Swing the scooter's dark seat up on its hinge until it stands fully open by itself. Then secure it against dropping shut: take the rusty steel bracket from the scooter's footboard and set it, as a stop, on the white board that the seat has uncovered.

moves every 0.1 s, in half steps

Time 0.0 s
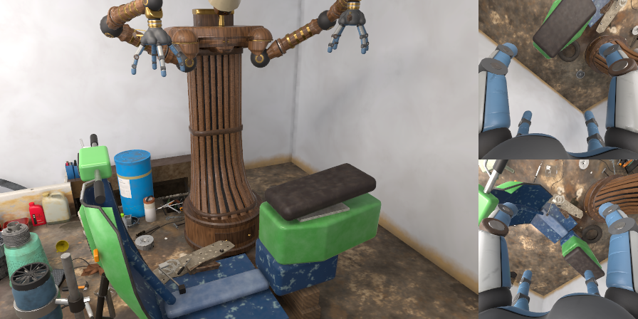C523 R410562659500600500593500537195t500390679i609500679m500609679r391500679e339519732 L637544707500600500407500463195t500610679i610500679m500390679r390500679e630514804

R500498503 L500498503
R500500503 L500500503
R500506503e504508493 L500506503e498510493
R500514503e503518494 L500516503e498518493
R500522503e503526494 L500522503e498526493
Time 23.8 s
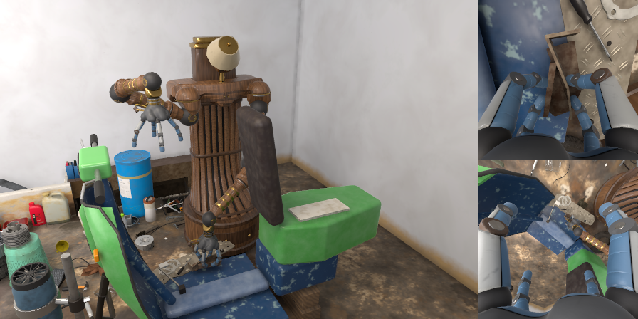C523 R404644649500600500593500536195t500390679i609500679m500609679r391500679e342602728 L454836669493600496405494532054t500533676i532493676m508459675r459506675e521711737

L512404511t501482490m482516493
L520396519500502500500t502482490r521480490
L532398527501502499500t502482490m481517493r521479490
L539400534t502482491e587462486
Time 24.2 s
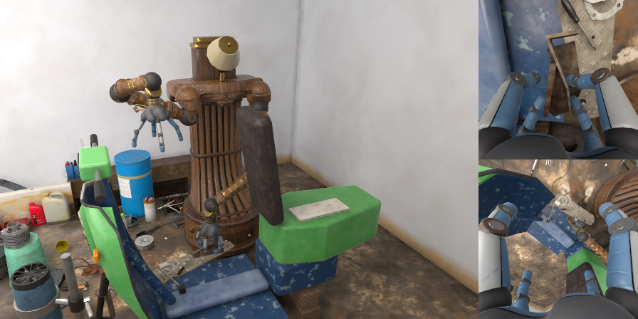C523 R404644649500600500593500536195t500390679i609500679m500609679r391500679e342602728 L458815673493600495406495533054t500533676i531493676m508459675r459505675e542701730

L542402540501502499500t502482491m480517493r521479490
L542404540t502482491m479517493r521478490
L544404538503502497500t502482491
L544404538503502497500t502482491m478517493
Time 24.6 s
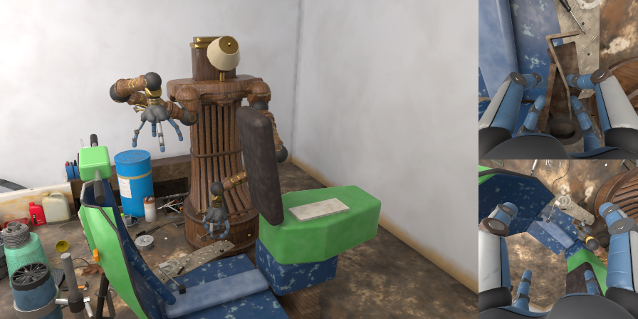C523 R404644649500600500593500536195t500390679i609500679m500609679r391500679e342602728 L468795681494600495406496534054t500533676i531493676m508459675r458504676e561691729

L544404538503502497500t502482490m477517492r522477489
L545404537503502497500t502482490
L546406538t502482490m476517492
L551408540501502499500t502482490
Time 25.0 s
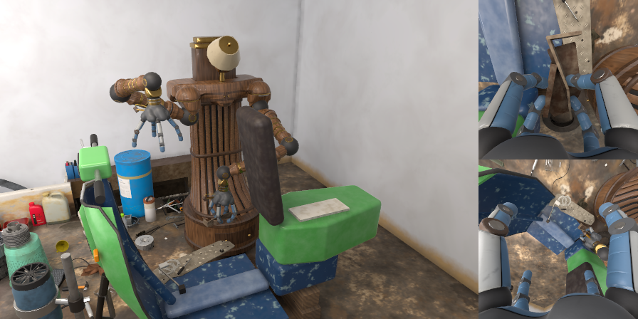C523 R404644649500600501593500536195t500390679i609500679m500609679r391500679e342602728 L478775690495600495406497535055t500533676i531492675m507458675r458504676e576680729

L555410538t503482491m476518492r523477488e560458515
L559412536503502497500t503482491m476518492
L562414536503502497500t503482490m475518491
L566416535t503482490
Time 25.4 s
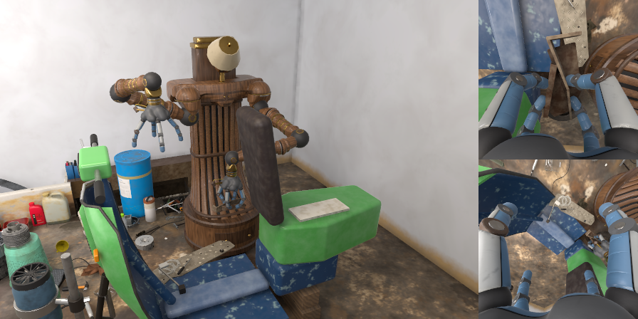C523 R404644649500600500593500536195t500390679i609500679m500609679r391500679e342602728 L491757698496600495407498537055t500533676i530493675m506458675r457504676e591670734

L569420535501502499500t503482490m475518491
L573424533t503482490
L576426533t503482490m475519491r525477487
L580430532t503482491
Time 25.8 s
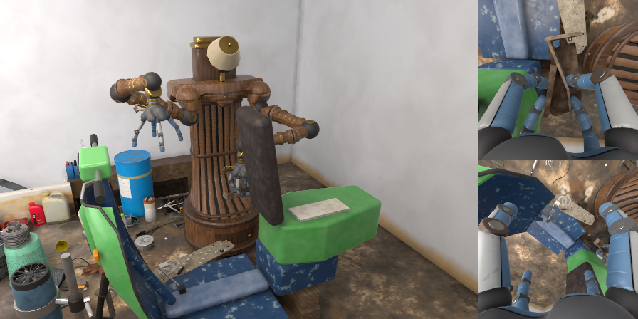C523 R404644649500600500593500536195t500390679i609500679m500609679r391500679e342602728 L507741705497600495407499538055t500533675i530492675m506458675r456504676e607659743

L583434532t503483491e571468562
L587436530t503483491
L589440529t503482491i474525484
L591442523t503482491
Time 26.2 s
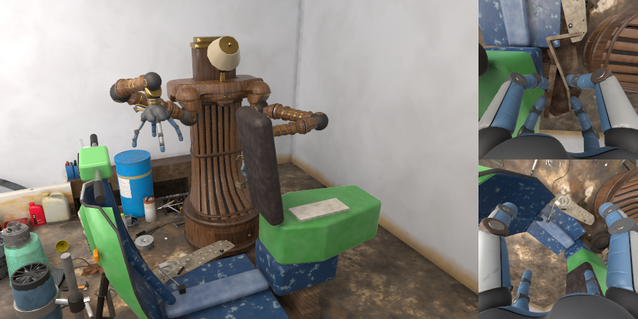C523 R404644649500600500593500536195t500390679i609500679m500609679r391500679e342602728 L525728712496600495407499538055t500533675i530492675m506458675r456504676e623651758

L595444516t503482491
L598446507t503482491
L599454494t503482491
L598460480t503482491
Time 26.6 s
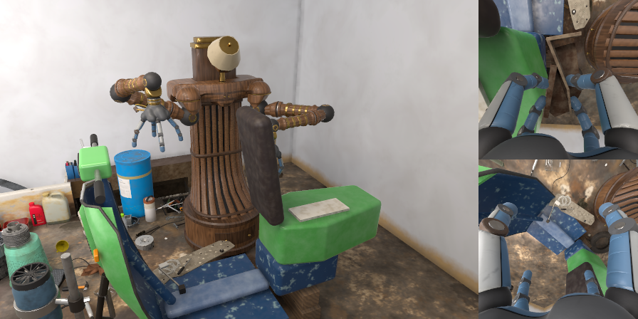C523 R404644649500600500593500536195t500390679i609500679m500609679r391500679e342603728 L546717713496600495407499538055t500533676i530493675m505458675r456504676e634645776

L597468465t503482491
L593476453t503482491r526478487
L587484442t503482491e506508511
L583492432t503482491e498508496
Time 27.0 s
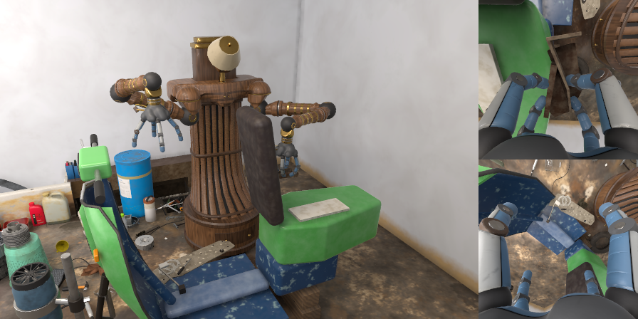C523 R404644649500600500593500536195t500390679i609500679m500609679r391500679e342602728 L567712703496600496407498538055t500533676i530493675m505458675r456504676e638644784

L576500426t503482491e491506480
L570502420t503482491
R500496503 L565504416t503482491
L565506416t503482491
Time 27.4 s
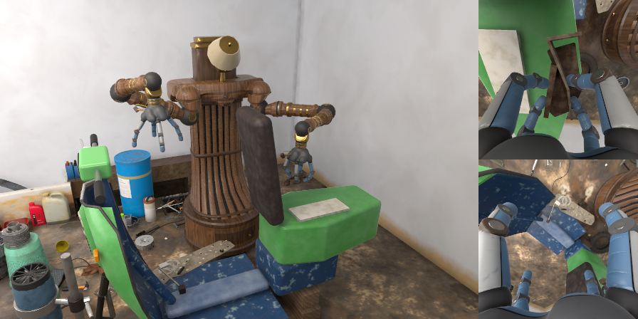C523 R404644649500600500593500536195t500390679i609500679m500609679r391500679e342602728 L583714685496600497407498537055t500533676i530493675m505458675r456504676e636645779

L563506416t503482491
L563506416t503482491
L560510419t503482491
L553514423t503482491
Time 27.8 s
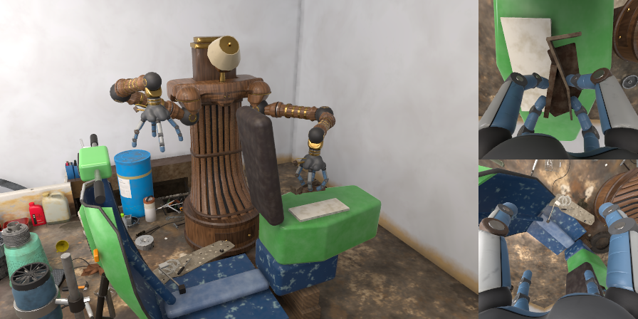C523 R404644649500600500593500536195t500390679i609500679m500609679r391500679e342602728 L597716666496600497407497538055t500533676i530493675m505458675r456504676e630647769

L543516431t503482491
L531516441t503482491
L523514453t503482491
L515512464t503482491
